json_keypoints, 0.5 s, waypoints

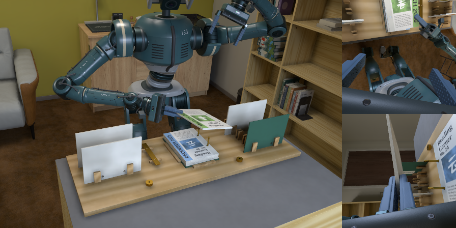R 411 -49 996, 59 81 -6, 15 -18 -97, 5. L 294 166 1268, 11 -41 -90, -21 -90 38, 110. Base. Camera 1456 -485 1609, -82 31 -48, 32 94 6
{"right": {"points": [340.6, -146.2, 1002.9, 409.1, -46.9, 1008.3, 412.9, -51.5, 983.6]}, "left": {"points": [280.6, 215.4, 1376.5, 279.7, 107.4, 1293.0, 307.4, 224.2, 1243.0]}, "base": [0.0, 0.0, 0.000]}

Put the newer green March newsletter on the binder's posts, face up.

{"right": {"points": [319.5, -165.3, 950.8, 398.2, -74.2, 953.1, 398.5, -76.3, 932.8]}, "left": {"points": [280.3, 215.3, 1376.5, 279.5, 107.4, 1292.9, 307.2, 224.2, 1243.0]}}
